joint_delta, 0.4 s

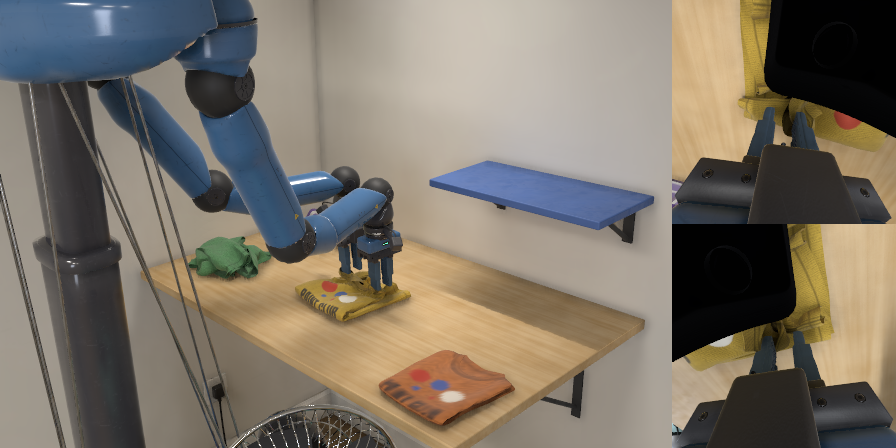R joints -14 20 77 -1 -94 -69, 553 -104 54, 4 0 -100, 99 -13 4, 24. L joints -22 27 66 0 -90 -75, 569 18 54, 5 -1 -100, -99 13 -5, 24. Torso joints 701. Base. Camera -616 -1298 815, 61 71 -34, 75 -66 -4

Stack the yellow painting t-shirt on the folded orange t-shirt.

R511545443492531489500 L507553424493542493500 B500500500
